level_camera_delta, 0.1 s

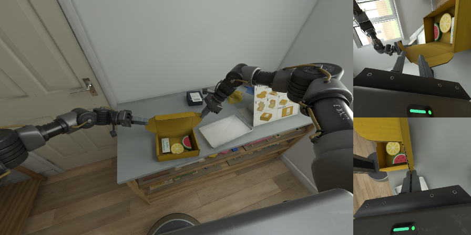R 148 519 514, -50 86 -11, -22 0 98, 2. L -156 478 427, 97 22 3, -22 90 38, 33. Base. Head -11 46. Camera 1519, 0 72 69, 100 0 0

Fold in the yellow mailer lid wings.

R501501500500500500498 L489497507527518525503 B500500500
